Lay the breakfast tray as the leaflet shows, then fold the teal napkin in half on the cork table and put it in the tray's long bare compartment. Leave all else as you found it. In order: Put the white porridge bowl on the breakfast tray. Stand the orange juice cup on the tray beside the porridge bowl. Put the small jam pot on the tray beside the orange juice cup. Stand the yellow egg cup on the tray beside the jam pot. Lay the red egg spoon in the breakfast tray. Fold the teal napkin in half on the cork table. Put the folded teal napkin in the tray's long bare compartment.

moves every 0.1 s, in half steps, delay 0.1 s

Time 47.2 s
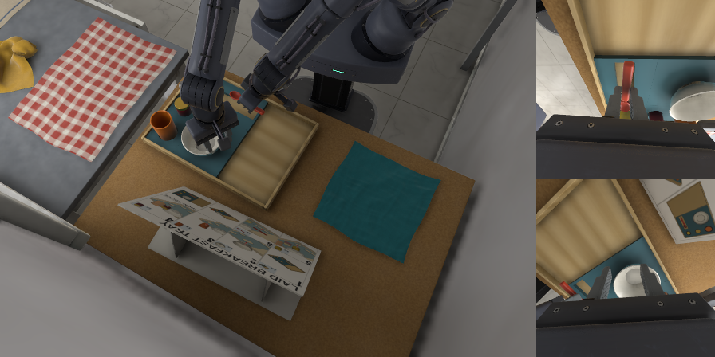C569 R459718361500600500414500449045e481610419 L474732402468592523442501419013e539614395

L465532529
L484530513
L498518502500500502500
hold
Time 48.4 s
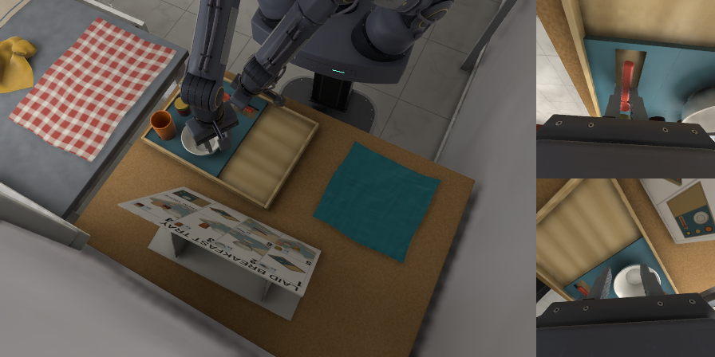C569 R459718361500600500414500449045e481610419 L467742408465591521449500414013e528621398

L502516502
L502510502
hold
hold
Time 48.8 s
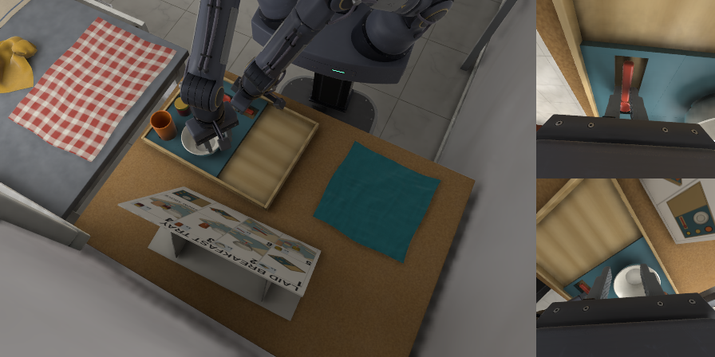C569 R459718361500600500414500449045e481610419 L467745408465591521448500414013e527624397

L502500500500500500510
L502500500500500500503
L502492500
L502480500
L504464499
L508450499
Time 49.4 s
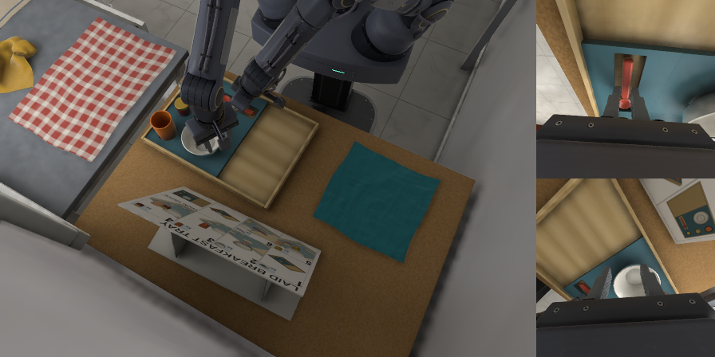C569 R459718361500600500414500449045e481610419 L467742407465591521449500414016e528623397

L526450485500500498529
L551466466497500496500
L574482448497500494500
L588494437495500493500
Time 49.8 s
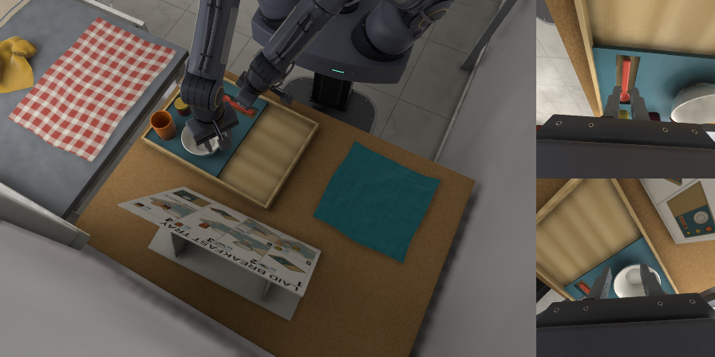C569 R459718361500600500414500449045e481610419 L474734403467592520448500414018e534615399

L593500434494500491500e552484464
L595502433494500491500e552488464
L593502434497500492500e551490468
L592502436497500492500e546490475
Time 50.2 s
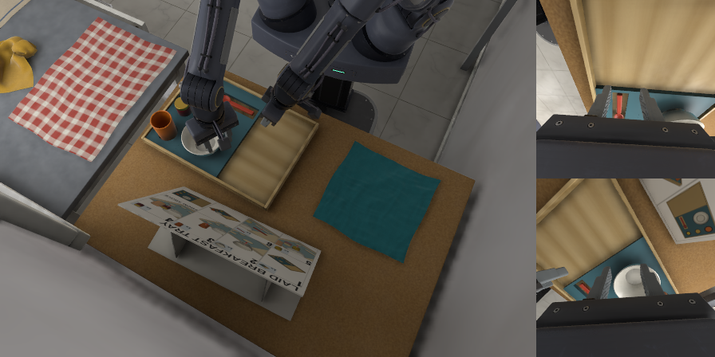C569 R459718361500600500414500449045e481610419 L492734389472595517449500414045e545611392

L593502434494498491500e549492477
L593500434494500491500e547492479
L593502434494500491500
L593500434494500491500
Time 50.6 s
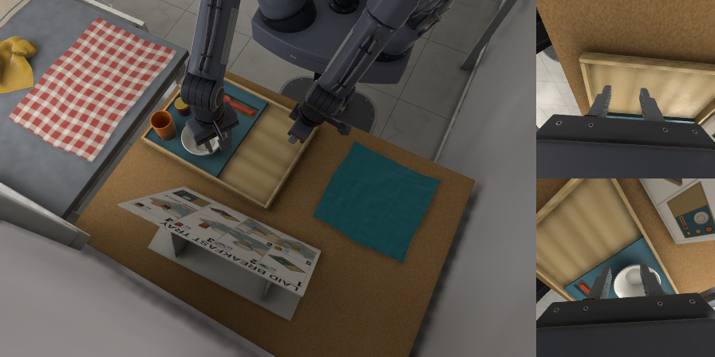C569 R459718361500600500414500449045e481610419 L511735376477596514449500414045e556609387

R508500501500498500500 L593502434494500491500
R520502498500496500500 L595502433496500491500
R544508494500492500500 L595502431495500493500
R570516491500488500500 L592500434495500493500
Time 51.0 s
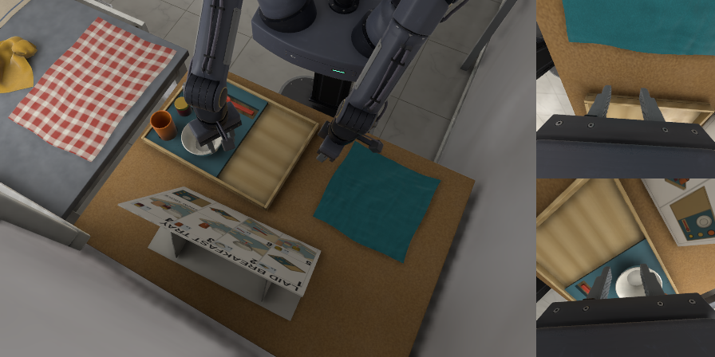C569 R462718361500600500415500448045e482610419 L531735362483598511449500414045e565609384

R592520489500484500500 L590500435494498491500
R607522486498480500500e556512484 L593500434494498491500
R611524483498480500500e560516483 L593500434494500491500
R609524486500480500500e558520481 L594500436496500491500
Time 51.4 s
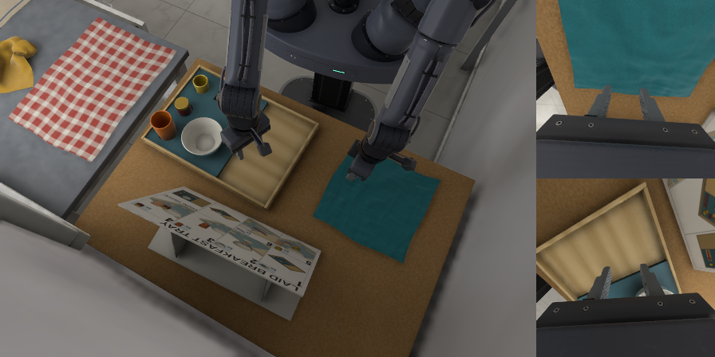C569 R480723358499600500422499438045e490611416 L550736348488599507450500414045e572609380

R609524484500480498500e554522482 L592502434494500491500
R611524483500478498500 L592502434494500491500
R609524484500480500500 L592500436495500493500
R609524486500480500500 L592500434495500493500
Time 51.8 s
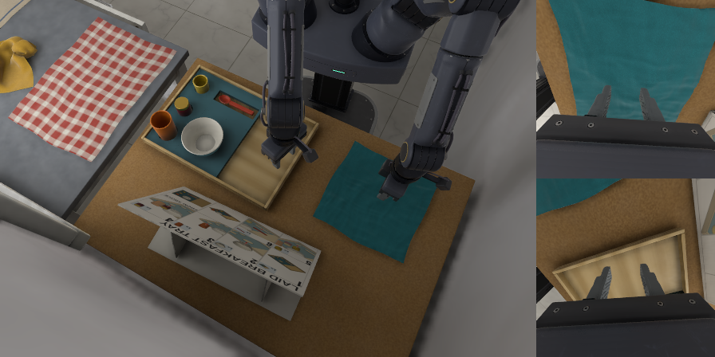C569 R503728354500600500432500427045e502615413 L569736334494600504449500414045e579612376

R611524485500480498500 L588502437495500493500
R607524486500480498500 L575504445495500493500
R601524487500480500500 L556510461497500492500
R597526488498480500500 L531518478
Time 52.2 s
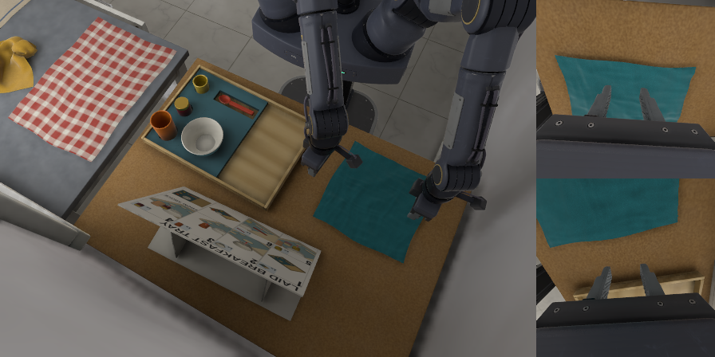C569 R526733351500600500443500418045e513622410 L586737322499600501449500414045e585617372

R573526490498486498500 L511520494
R540528495
R512522500500498500500 L498500502
hold
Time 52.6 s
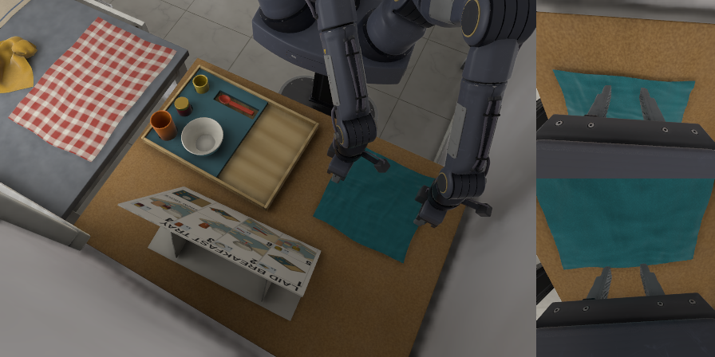C569 R538739349500600500449500414045e520629407 L589740320500600500449500414045e586620369

hold
hold
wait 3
R496498503
hold
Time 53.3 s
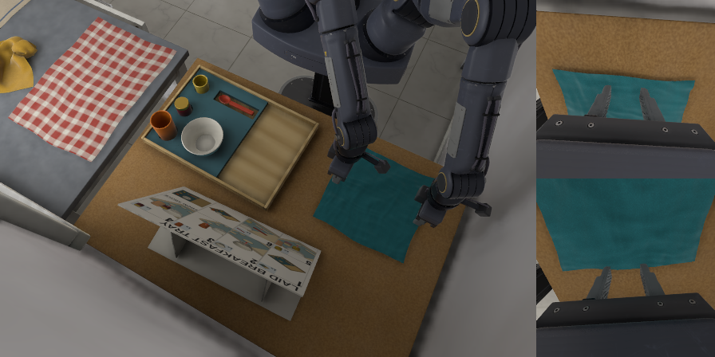C569 R538740349500600500450500414045e521631407 L589740320500600500449500414045e586620369

hold
hold
R498502502 L498500502
R498514502 L498510502500498500500
R498526500 L498522502
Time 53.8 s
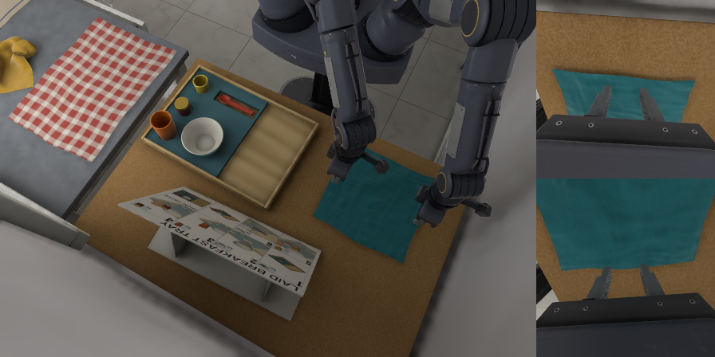C569 R538740349500600500450500414045e521631407 L588740320500600500449500414045e586620369

R498532500500498498500 L501530504
R498532500 L501528504498498500500
R498526500 L498522502
R500518500 L498516502
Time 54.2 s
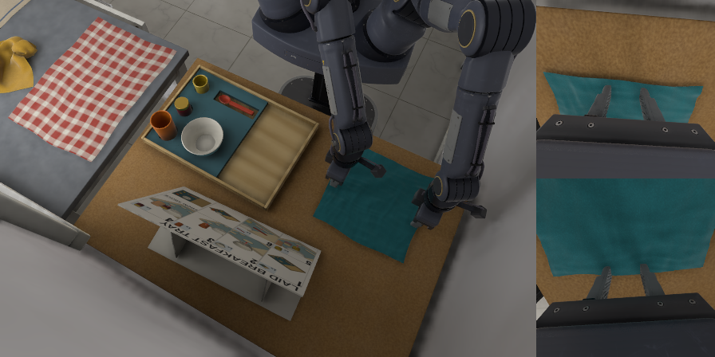C569 R538747349500600500450500413045e521634405 L589746320500600500451500413045e586623366

R500514502 L500512502
R498510502 L500510502
R498508502 L498508502
R498506502 L498506502
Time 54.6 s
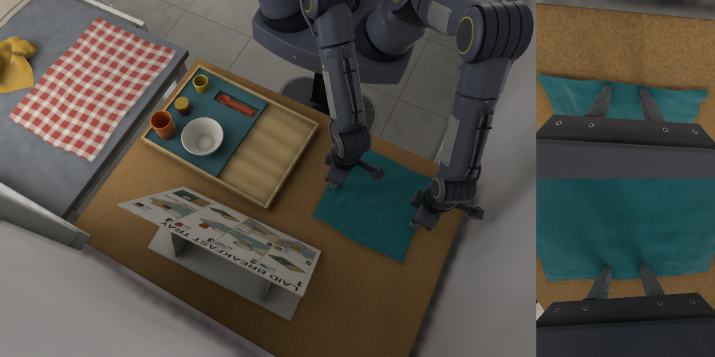C569 R538750349500600500450500413045e521637403 L589749320500600500451500413045e586626365

R498508502 L498504502
hold
R498506502
R498506502500498500492 L498504502500498500492
hold
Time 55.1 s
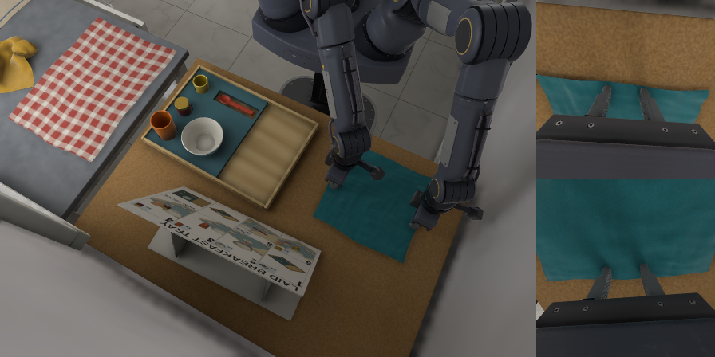C569 R538750349500600500451500413045e521637403 L589750320500600500451500413045e586626364

R498504502
hold
R498504502500500500492 L498504502500500502492
R498506502
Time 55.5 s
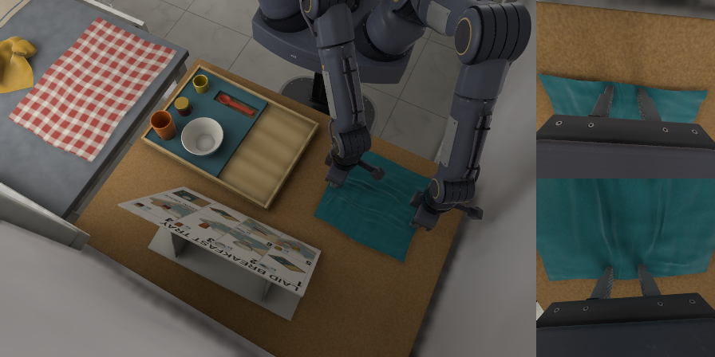C569 R538750349500600500451500413033e521637403 L589750320500600500451500413033e585626364

R498506502500500500492 L500502502500500500492
hold
R499504504500500500492 L498504502500500500492
hold
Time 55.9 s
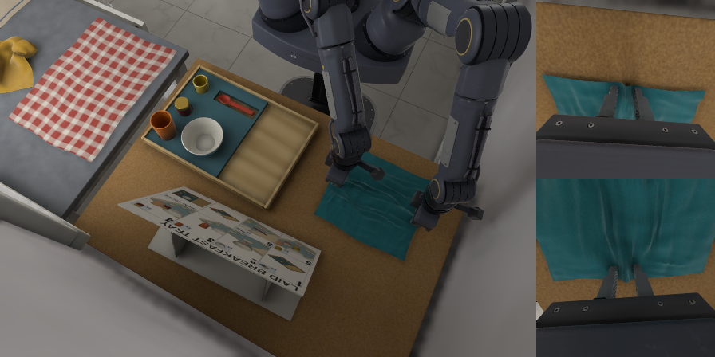C569 R538750348500600500451500413020e521637403 L589750320500600500451500413019e586626364

R499506504500500500492 L499502504500500500492
hold
R497506505500500500495 L499504504500500500495
hold
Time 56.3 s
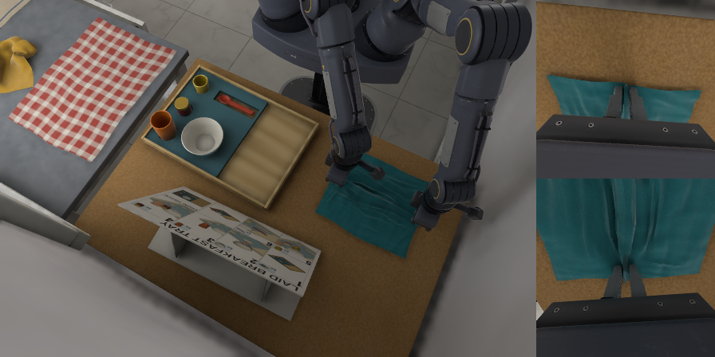C569 R538750349500600500451500413006e521637403 L589750320500600500451500413006e586626364

R497504505500502500497 L501504504500500500497
hold
R496506503
hold
R496506503500500500497
hold
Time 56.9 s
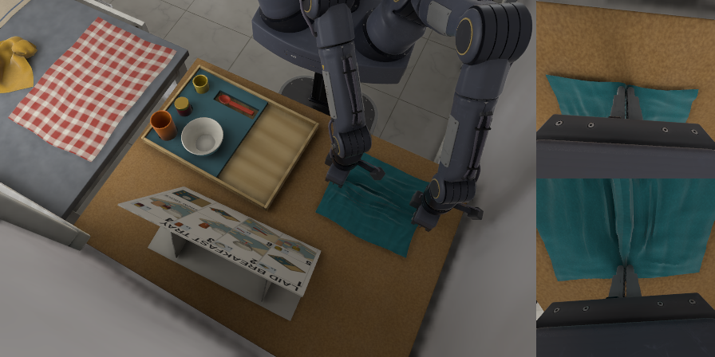C569 R538750349501600500451500413002e521637403 L588750320500600499451499413002e586626364

hold
R499490506 L501488508
R502474512 L505470513
R507444517 L507442517
R510422523 L510422523
R511412524 L513414524
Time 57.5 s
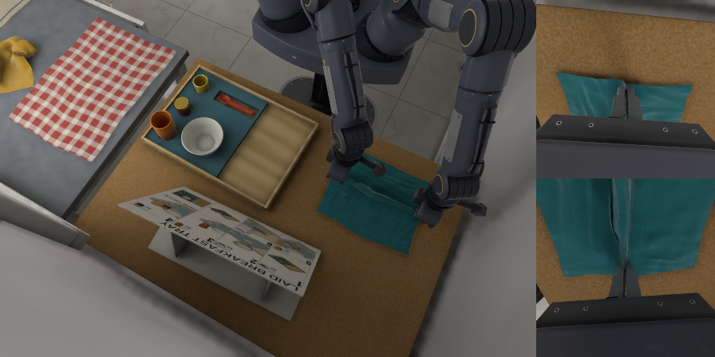C569 R539745350501600500451500413002e521633406 L589744322500600500451500413002e586622368

R511410526 L513410526
R511410526 L513410526
R513416524 L513414524
R510428521 L510428519
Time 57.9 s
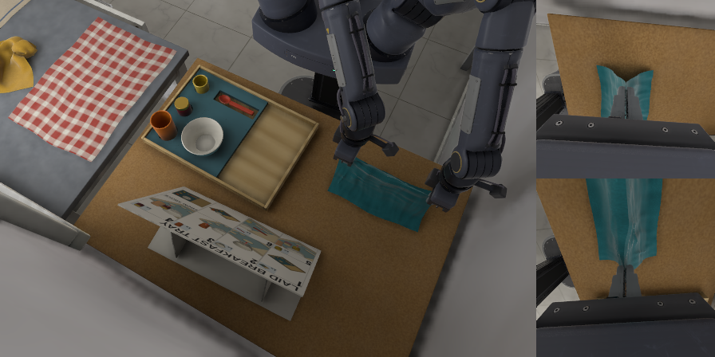C569 R541727355501600499451500413002e519620414 L592726326500600499451499413002e589609379

R507446515 L506446513
R498480502 L499480504
R492510489e506512491 L492508491
R481534473 L483532473
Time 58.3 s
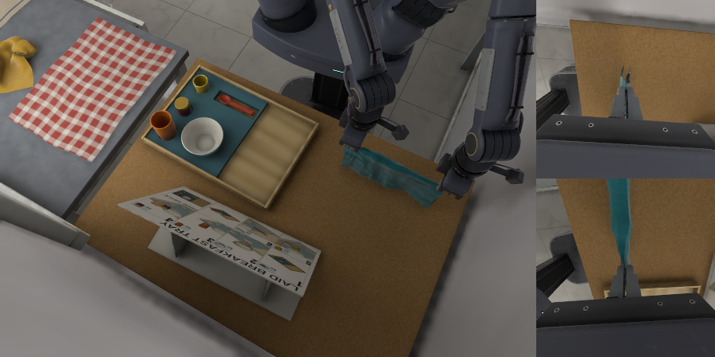C569 R543716357501600499451500413002e518614419 L593716329500600500451500413002e591604387

R474542458 L474542456
R465542445 L465542445
R462538440 L462538440
R462538440 L462538440
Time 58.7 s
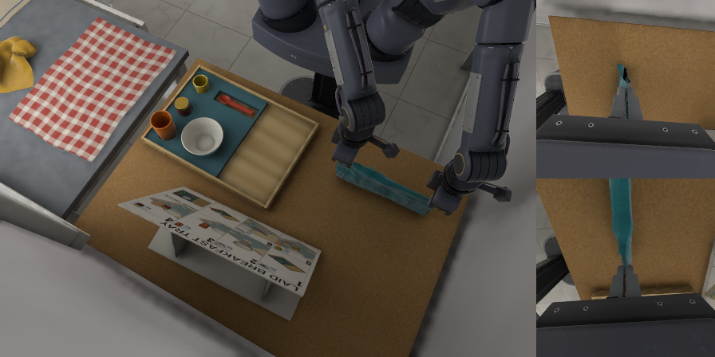C569 R538724349500600500451500413002e518622412 L589723320500600500451500413002e587611378

R465542443 L465542443
R467548445 L465546445
R468550447 L468548447
R471550453 L471550453
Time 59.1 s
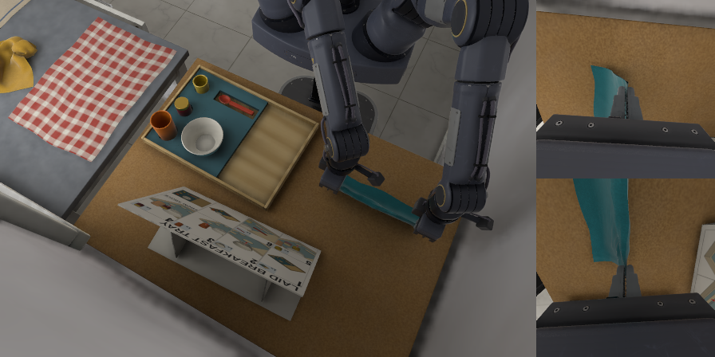C569 R531732337500600500451500413002e514634402 L582732308500600500451500413002e581622367

R474550458 L474550458
R480548467 L478548468
R483542477 L483542477
R489534486 L489534486
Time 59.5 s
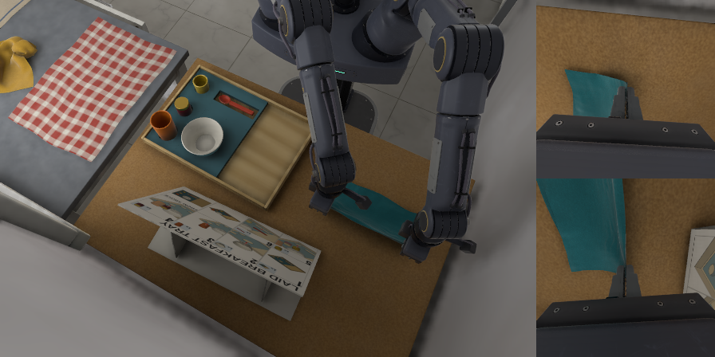C569 R526743327501600500451500413002e511647396 L576743299500600500451500413002e578634360

R493528493500500500534 L495526493498500500534
R495516497 L495514497
hold
L498498502
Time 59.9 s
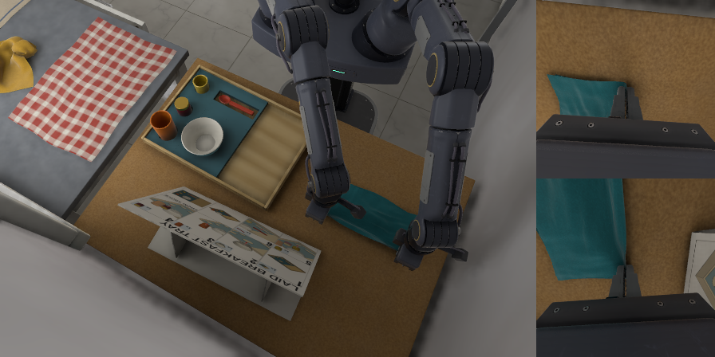C569 R524749325501600500451501413002e510654394 L575749296500600500451500413002e577640357

hold
hold
hold
hold
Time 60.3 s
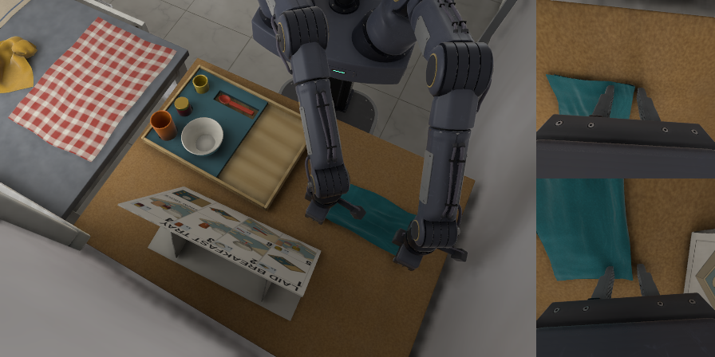C569 R524749325500600500451500413036e510655394 L575749296500600500451499413036e577640357

R499496504 L500496502
R498482502 L500482502
R498468502498500500494 L498468500500500500494
R498462498 L496460499
R495466497 L495464497
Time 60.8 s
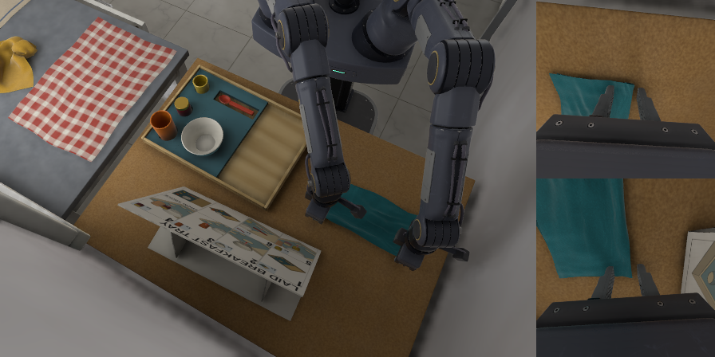C569 R524746325500600500451500413036e510652394 L575746296500600500451500413036e577638358

R495478497 L498476498
R498490500
hold
hold
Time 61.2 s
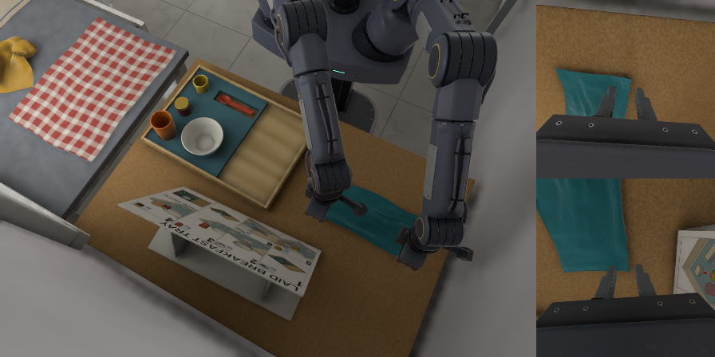C569 R524742324500600499451500413030e510650395 L574741296500600500451500413030e577636359

R499498504
hold
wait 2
R498502502 L500502500
R498510502 L500510500
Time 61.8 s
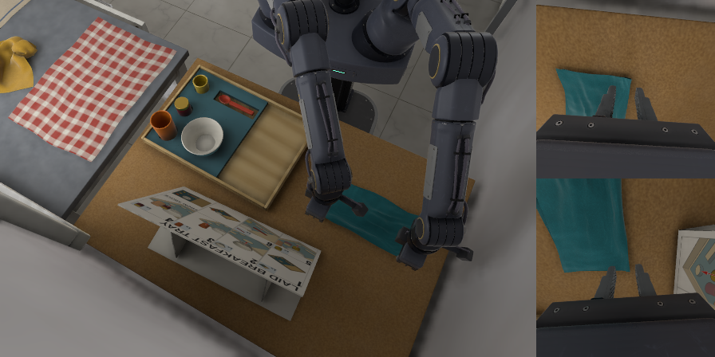C569 R524742324500600499451500413030e510650395 L574741296500600500451500413030e577636359

R498520502 L498520500500502500500
R500526502502500500500 L498526500
R501526504 L498526500
R500522502 L500522500500502500500
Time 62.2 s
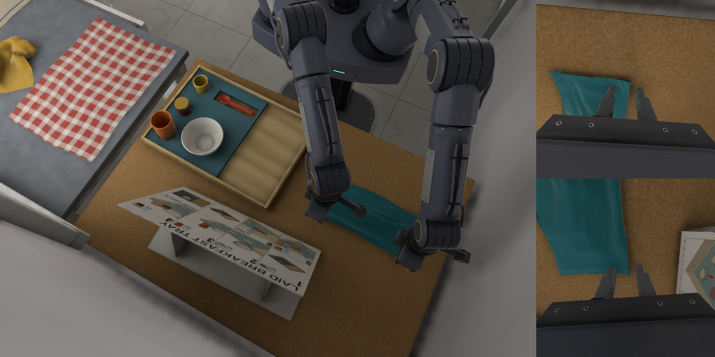C569 R524745324500600500451500413030e510653394 L574745295500600500451500413030e577639358

R499516504 L498516502
R498514502 L500512502
R498510502 L499510504
R500508502 L498508502
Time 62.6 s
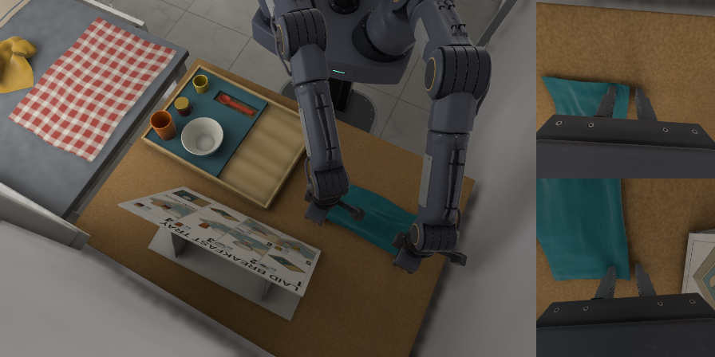C569 R524749324500600500451501413030e510656393 L574749295500600500450500413030e576642357

R500508502 L498508502
hold
hold
L501506504
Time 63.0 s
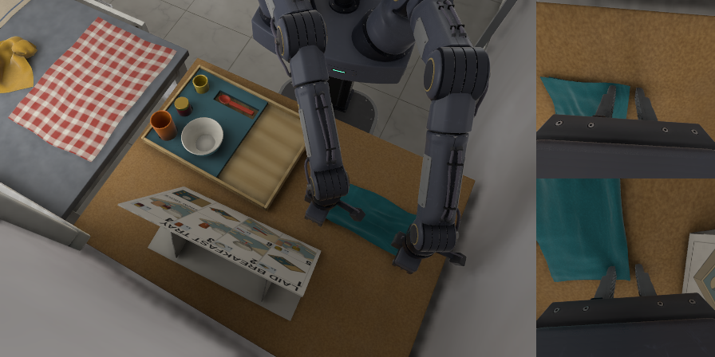C569 R524750324500600501451501413030e510657393 L574750295500600500450500413031e576642356

R501506504500502500494 L501506504500500500494
R501506506 L501504506
R501506508498500500492 L501504508500500500492
R504506509 L504504509
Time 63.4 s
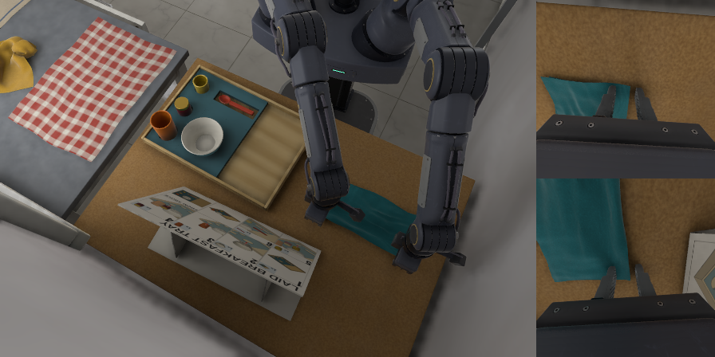C569 R524750324500600501450501413030e510657393 L574750295500600500450500414027e576642357

R504506511 L502504510498500500492
R504506509500500500492 L504504509500500500491
R504504509 L504504509500500500493
R501504508500500500494 L506504511
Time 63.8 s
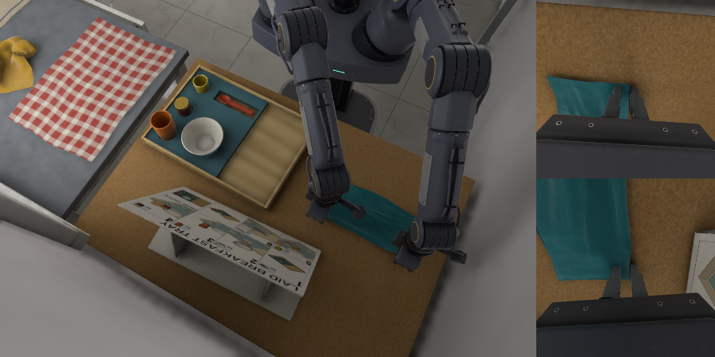C569 R525750325500600501450501413014e510655393 L575750296500600500450500414010e576641357

R504504509 L504506511500500500497
R504506511498500500497 L505504513
R504506511 L504504511500500500497
R502506512500500500497
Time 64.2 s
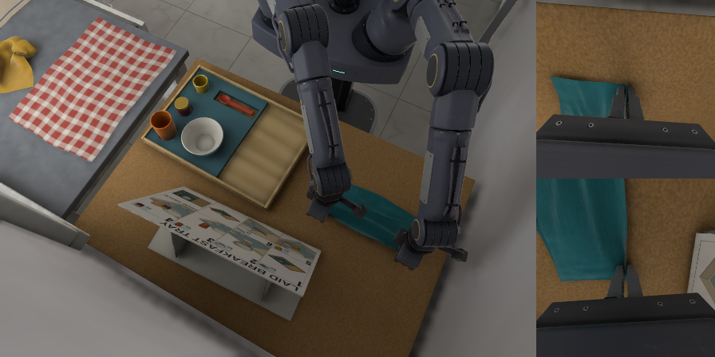C569 R525750326500600499450499413005e511654394 L576750297500600500450500414002e577640357

hold
hold
hold
R500490512502502500500 L502490510
R501470518 L500470512502502500500
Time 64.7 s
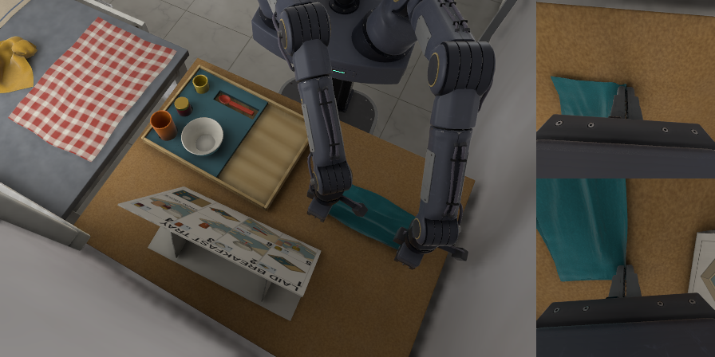C569 R525750326500600499450499413002e511653394 L576750297500600499450499414002e577639358

R502438522500504500500 L497438515500504500500
R501414528500506500500 L493414518500506500500
R500402533500508500500 L493400520500508498500
R500400535502508500500 L491400520500508498500
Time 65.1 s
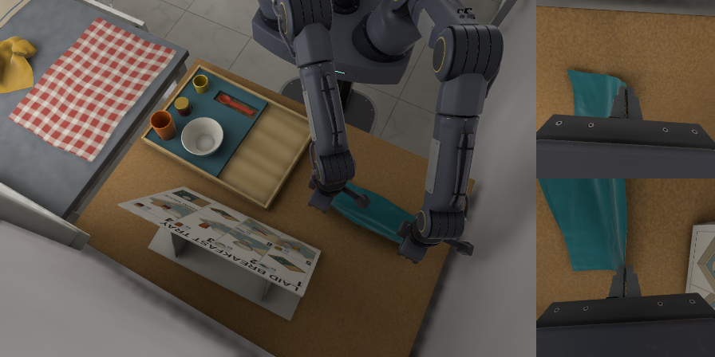C569 R526739330500600500448500415002e511642398 L575739300499600500448500415002e578631362

R495402538502508500500 L486402525500508500500
R488412543500510500500 L475412527502510500500
R484432556500524500500 L457432520502524500500
R486452570500538502500 L437454512500538500500
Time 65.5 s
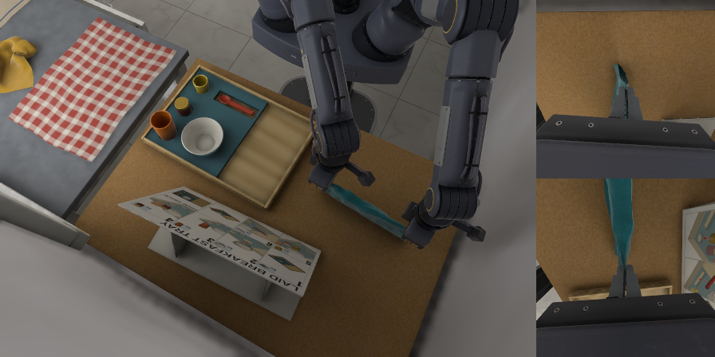C569 R525720337500600500443500418002e509626406 L573720304500600500443500418002e578619370

R489474573502546502500e513446550 L424476506500546500500
R489484573500550502500e515452550 L412486506500550500500
R491490571500550500500e513460546 L406492509500550500500
R492494567500550500500e512468543 L407494515500550502500
